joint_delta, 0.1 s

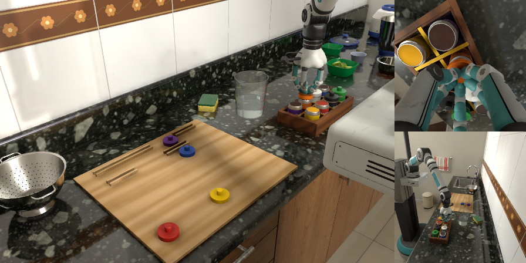R joints 41 54 84 0 42 40, 524 -397 957, 0 0 -100, 17 -98 0, 10, tips 0 -12 146, 12 -4 146, 8 11 146, -8 10 146, -11 -4 146. Torso joints 842. Base. Camera -30 664 1463, 63 -60 -50, -70 -71 -3

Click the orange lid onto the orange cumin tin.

R500510498500491500490t500514491i480506486m488483487r513482486l520507486
